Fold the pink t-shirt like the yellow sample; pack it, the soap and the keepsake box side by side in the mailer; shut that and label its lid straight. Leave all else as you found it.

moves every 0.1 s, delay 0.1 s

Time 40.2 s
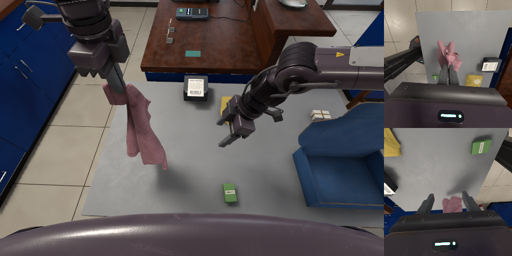C558 R524625321461592500500500400070e611532284 L461576323500600500515500599003e406497271 E500557

R493504497500500505500 L504498502500513500500
R493504497500500506500 L504498502500513500500
R493505497500500506500 L504499501500513500500e508496502
R493504497500501505500 L504499501500513500500e508495501
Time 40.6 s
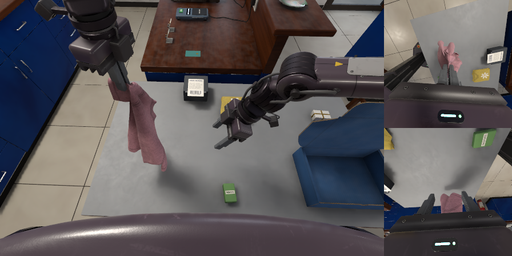C558 R521627320453588500500500400067e613536283 L463576324500600500535500594003e408496272 E500557

R493504497500500505500 L505498502500514499500
R493504497500500505500 L504498502500514499500
R493505497500500505500 L504498501500513500500
R492504497501500505500 L504498501501513500500
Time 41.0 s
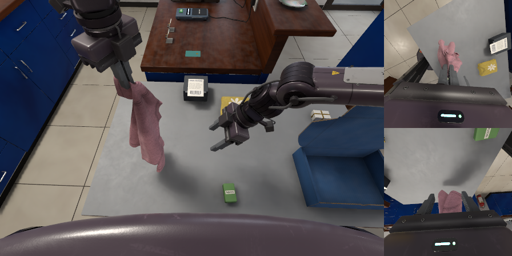C558 R518630319446584500500499400067e614539283 L465575326500600500555500583003e411494272 E500557

R493504497501500505497 L504498502501513500500
R493504497500500505500 L504498501500513500500
R493504497500500505500 L504498501500513500500
R492504497500500505500 L504498502500513500500
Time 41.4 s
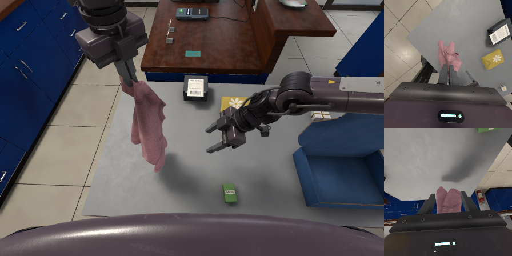C558 R515632319440580500500500400064e615542283 L467575327500600500569500572003e413493272 E500557

R492504497500500506500 L504498502500513500500
R493504497500500506500 L504499502500514500500
R494504497500500505500 L504498501500514500500e509496501
R493504497500500505500 L504498501500513500500e509495500
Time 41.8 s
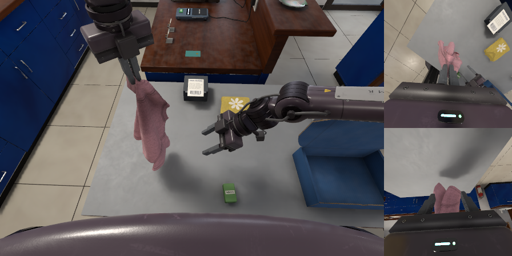C558 R512634318433574500500500400064e615546282 L469574328500600500584500554003e416492273 E500557

R492504497500500505497 L504498501500513500500
R493504497500500505497 L503498502500513500500e505502506
R493503498500500505500 L503498502500513499500
R493504497500500505500e498505503 L504499502500513500500e504503506
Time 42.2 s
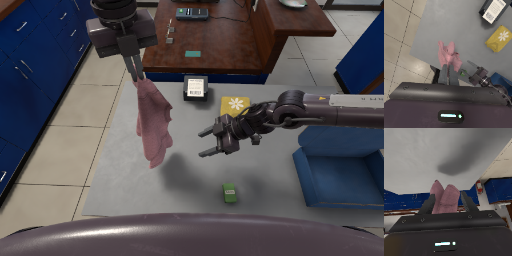C558 R509636317427569500500500400064e615549282 L471574330500600500593500536003e418491273 E500557

R492504497501500505500 L504499501501513500500
R493504497500501505500 L504499501500513500500
R493503497500500505500 L504498501500513500500
R494503497500500505500 L504498501500512500500
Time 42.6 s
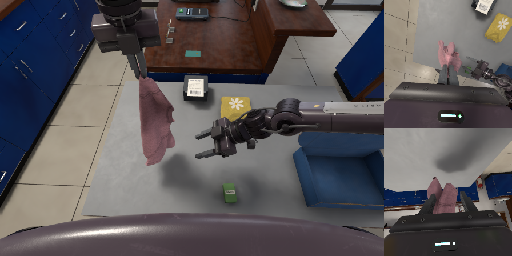C558 R506638316422563500499500400061e615552283 L473573331500600500599500517003e420491274 E500557

R494503497500500504500 L503498501500510500500
R495502498500500503500 L501499501500508500500
R497501499500500502500 L500499500500506500500
R498500499
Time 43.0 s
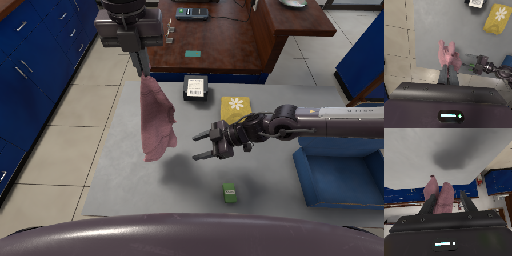C558 R503639316419559500500500400061e614555283 L474573332500600500600500503003e422490275 E500557

hold
hold
hold
hold
